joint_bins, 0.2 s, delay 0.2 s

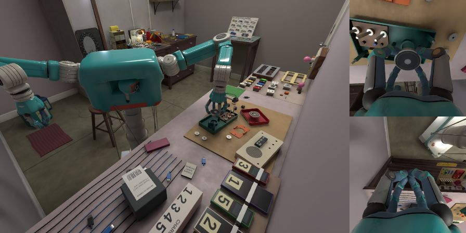R joints 105 90 -84 124 113 -88 -33, 369 -318 177, 0 1 -100, 3 100 1, 5, tips 0 -9 124, 9 0 124, 0 9 123, -9 0 123. L joints 66 111 -66 122 -75 77 20, 336 466 97, 0 -1 -100, 99 -13 1, 49, tips 0 31 122, 31 0 122, 0 -32 122, -32 0 123. Torso joints 338. Base. Camera 984 138 598, -79 13 -60, 18 98 -2

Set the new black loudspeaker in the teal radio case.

128 128 128 128 128 128 128 8 128 128 128 128 128 128 128 128 128 128 128 128 122 125 124 129 121 120 129 70 128 128 128 128 128 128 128 128 128 128 128 128 128 128 128 128
